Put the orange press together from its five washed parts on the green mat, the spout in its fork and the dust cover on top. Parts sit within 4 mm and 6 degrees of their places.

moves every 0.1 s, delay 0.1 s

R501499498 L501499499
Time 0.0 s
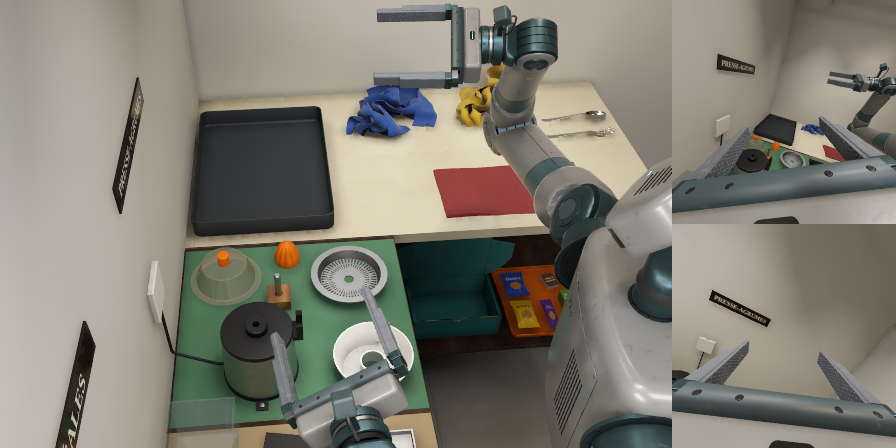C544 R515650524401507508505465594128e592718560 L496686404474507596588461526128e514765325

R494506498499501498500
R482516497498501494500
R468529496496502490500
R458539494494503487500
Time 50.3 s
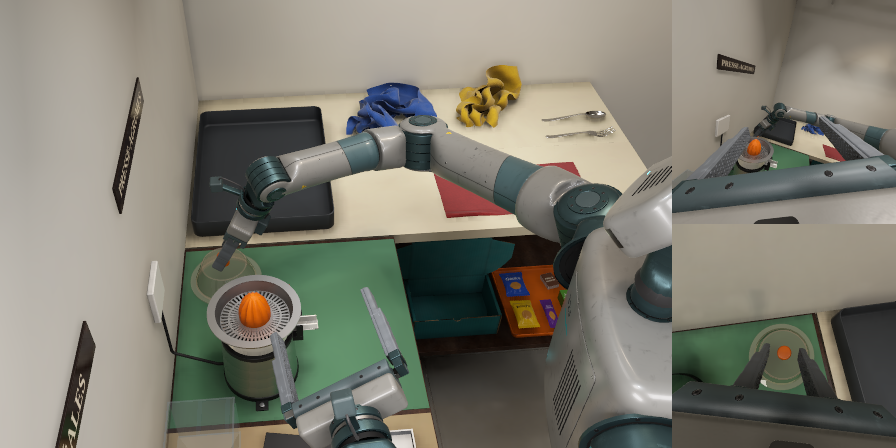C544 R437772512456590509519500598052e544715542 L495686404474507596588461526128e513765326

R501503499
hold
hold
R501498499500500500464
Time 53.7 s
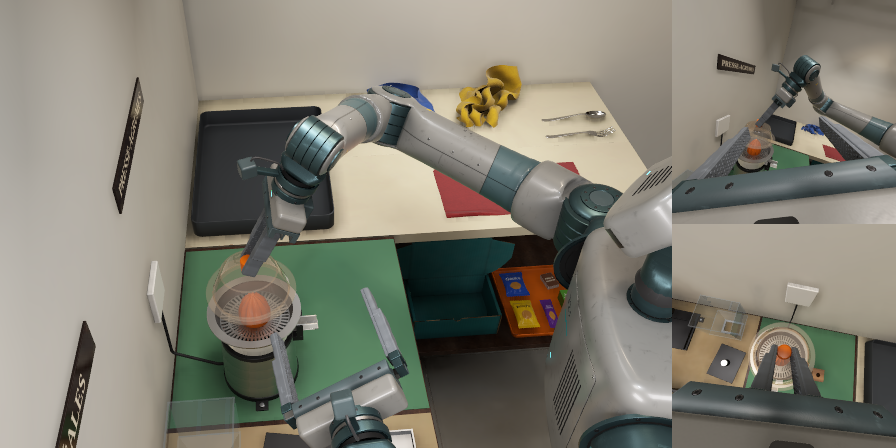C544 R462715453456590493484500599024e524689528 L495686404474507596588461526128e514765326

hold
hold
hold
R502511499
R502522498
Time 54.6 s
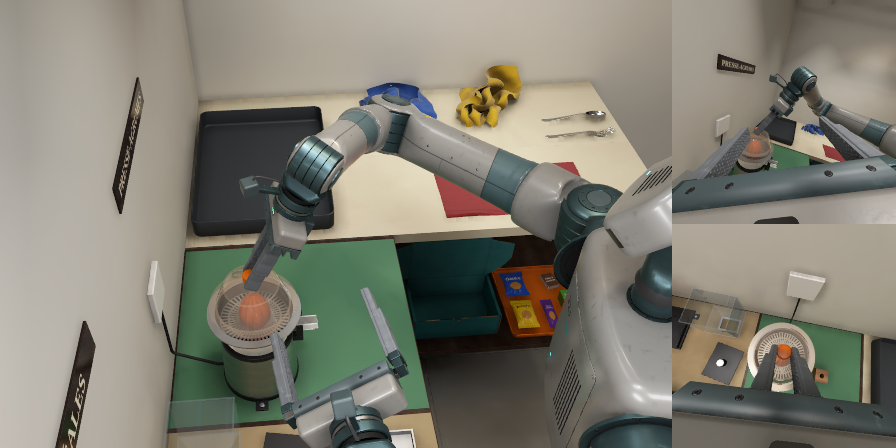C544 R462725453456590493484500599024e525695529 L495686404474507596588461526128e514765325

R501509499
hold
hold
hold
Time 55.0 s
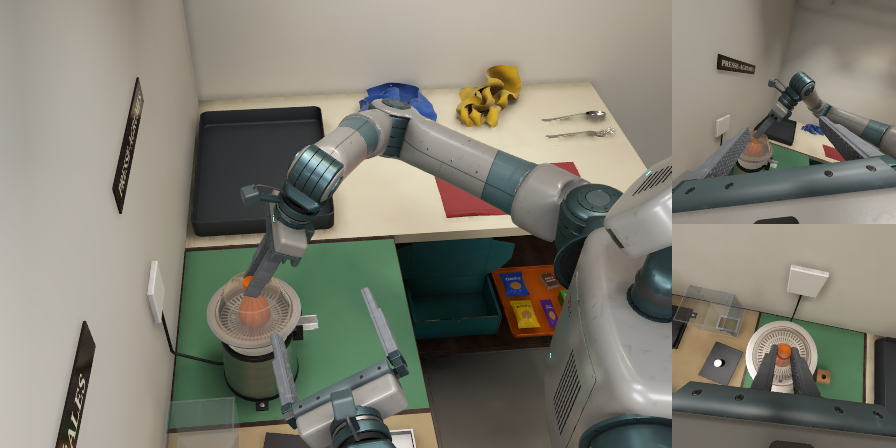C544 R462728453456590493484500599024e526697529 L495686404474507596588461526128e514765325

R501499499500500501528
hold
hold
hold
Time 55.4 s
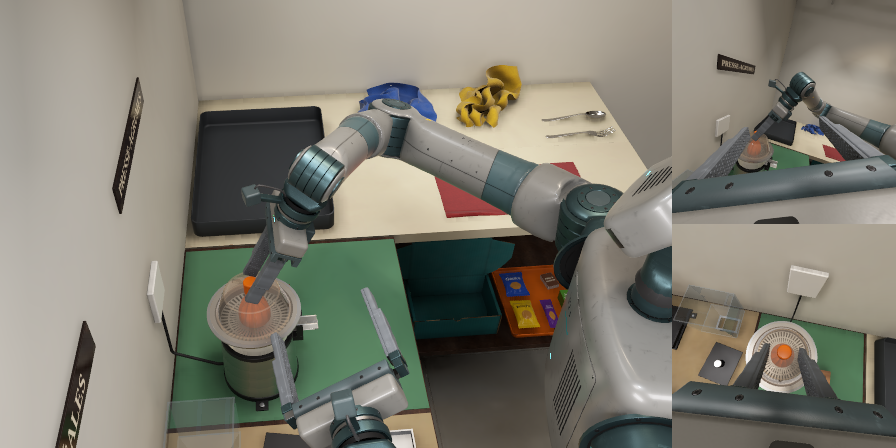C544 R462728453456589493484500599052e526697529 L496686404474507596588461526128e514765325

R502496500
R503483500
R506466499500500500540
R513450499500500500540e497469497
R520442498500500500540e502456501
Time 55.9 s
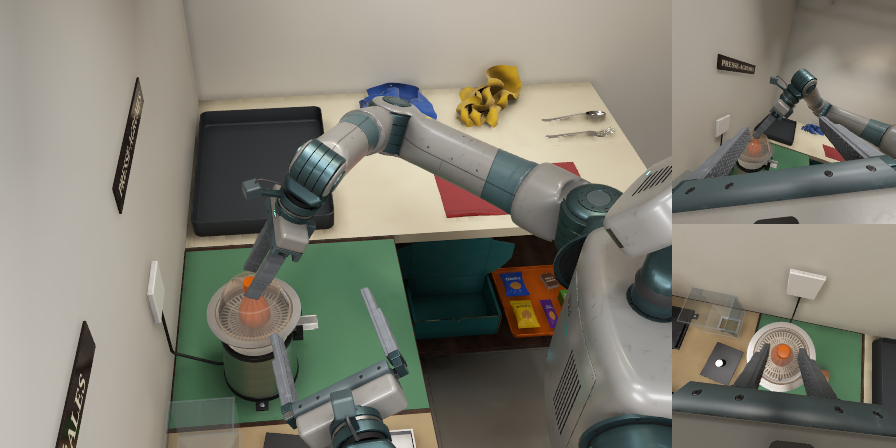C544 R463724453456589493484500599056e525695529 L495686404474507596588461526128e514765326

R524443499500500500540e506451502
R523450499e509451502
R517462500e509462502
R511474500e507473501
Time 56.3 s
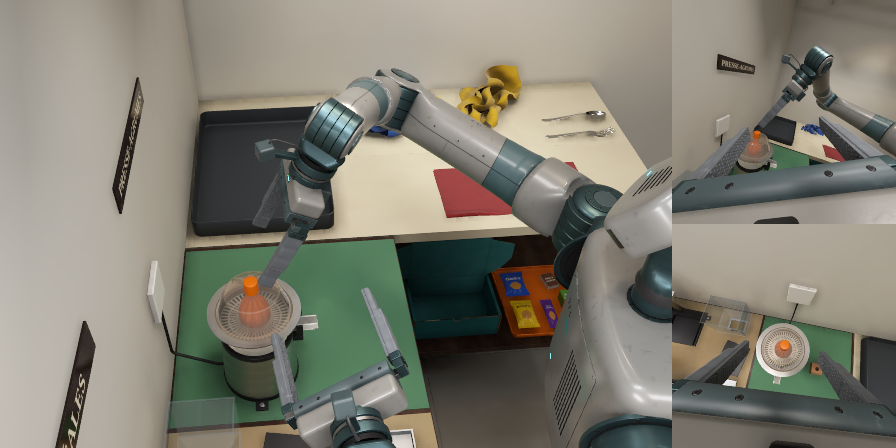C544 R470705453455589493484500599127e527679530 L496686404474507596588461526128e513765326

R506486500e504485500
R503493499
hold
hold
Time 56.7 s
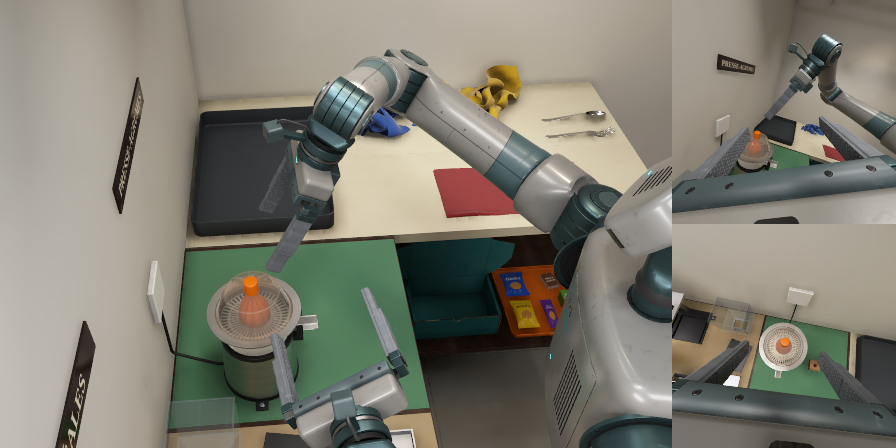C544 R472698453456589493484500599127e529671531 L495686404474507596588461526128e514765326

hold
hold
hold
hold
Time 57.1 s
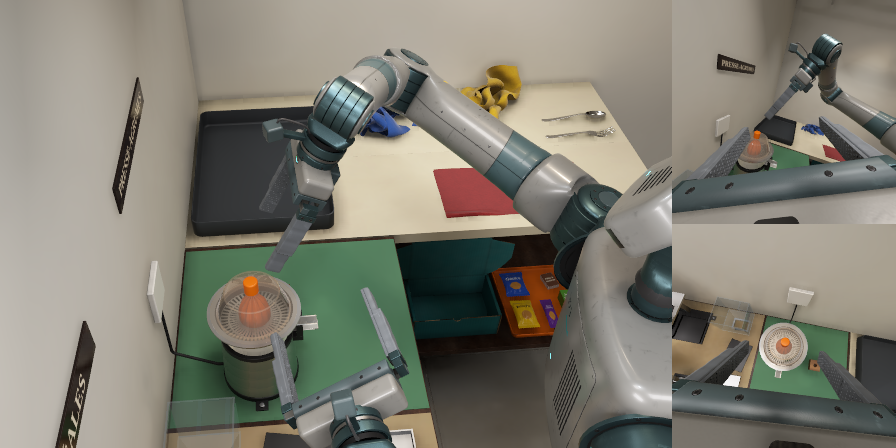C544 R472698453456589493484500599127e529671531 L495686404474507596588461526128e514765326

hold
hold
hold
hold
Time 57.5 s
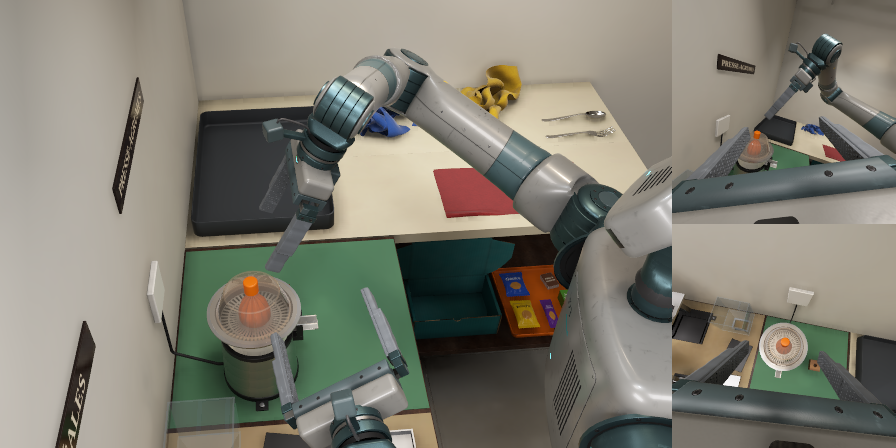C544 R472698453456589493484500599127e529671531 L495686404474507596588461526128e514765326

done
